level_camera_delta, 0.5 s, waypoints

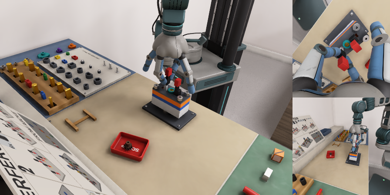R 83 398 648, 0 100 0, -67 0 -74, 12, tips 0 -15 156, 98 0 156, 0 16 157, -97 0 156. Base. Camera 537, 2 60 80, 100 -3 0

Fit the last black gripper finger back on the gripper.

R500507500500501500488t500512493i500500500m500480489r500500500 B500500500
